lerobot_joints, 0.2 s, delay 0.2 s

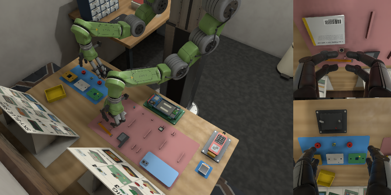R joints 14 -31 78 68 116 153 11, 426 -285 106, 0 0 -100, 0 100 0, 126, tips 18 -74 147, 18 74 147, -18 74 147, -18 -74 147. L joints -23 13 27 66 34 -115 -34, 580 2 36, 23 -2 -97, 8 100 0, 16, tips 19 16 130, 18 -16 131, -18 -17 130, -18 16 130. Torso joints 692. Base. Camera 894 444 889, -50 -37 -79, -61 79 1
{"right_j1.pos": 14.2, "right_j2.pos": -30.6, "right_j3.pos": 77.6, "right_j4.pos": 67.8, "right_j5.pos": 115.6, "right_j6.pos": 153.0, "right_j7.pos": 11.4, "right_grip.pos": 100, "right_thumb_x.pos": 18.4, "right_thumb_y.pos": -73.8, "right_thumb_z.pos": 146.7, "right_index_x.pos": 18.4, "right_index_y.pos": 73.7, "right_index_z.pos": 146.7, "right_middle_x.pos": -18.4, "right_middle_y.pos": 73.7, "right_middle_z.pos": 146.7, "right_ring_x.pos": -18.4, "right_ring_y.pos": -73.7, "right_ring_z.pos": 146.7, "left_j1.pos": -23.5, "left_j2.pos": 13.4, "left_j3.pos": 27.2, "left_j4.pos": 66.1, "left_j5.pos": 33.6, "left_j6.pos": -114.8, "left_j7.pos": -34.1, "left_grip.pos": 13, "left_thumb_x.pos": 18.7, "left_thumb_y.pos": 16.0, "left_thumb_z.pos": 130.4, "left_index_x.pos": 18.4, "left_index_y.pos": -16.2, "left_index_z.pos": 130.7, "left_middle_x.pos": -18.4, "left_middle_y.pos": -16.6, "left_middle_z.pos": 130.3, "left_ring_x.pos": -18.4, "left_ring_y.pos": 15.8, "left_ring_z.pos": 130.2, "t1.pos": 692.4, "forward.pos": 0.0, "left.pos": 0.0, "turn_left.pos": 0.0}

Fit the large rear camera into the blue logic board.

{"right_j1.pos": 14.2, "right_j2.pos": -30.6, "right_j3.pos": 77.6, "right_j4.pos": 67.7, "right_j5.pos": 115.6, "right_j6.pos": 153.1, "right_j7.pos": 11.4, "right_grip.pos": 100, "right_thumb_x.pos": 18.4, "right_thumb_y.pos": -73.8, "right_thumb_z.pos": 146.7, "right_index_x.pos": 18.4, "right_index_y.pos": 73.6, "right_index_z.pos": 146.7, "right_middle_x.pos": -18.4, "right_middle_y.pos": 73.6, "right_middle_z.pos": 146.7, "right_ring_x.pos": -18.4, "right_ring_y.pos": -73.6, "right_ring_z.pos": 146.7, "left_j1.pos": -23.6, "left_j2.pos": 14.3, "left_j3.pos": 25.0, "left_j4.pos": 65.2, "left_j5.pos": 30.8, "left_j6.pos": -109.9, "left_j7.pos": -36.8, "left_grip.pos": 13, "left_thumb_x.pos": 18.7, "left_thumb_y.pos": 16.1, "left_thumb_z.pos": 130.5, "left_index_x.pos": 18.4, "left_index_y.pos": -16.1, "left_index_z.pos": 130.0, "left_middle_x.pos": -18.4, "left_middle_y.pos": -16.7, "left_middle_z.pos": 130.3, "left_ring_x.pos": -18.4, "left_ring_y.pos": 15.9, "left_ring_z.pos": 130.1, "t1.pos": 692.4, "forward.pos": -0.1, "left.pos": 0.0, "turn_left.pos": 0.0}
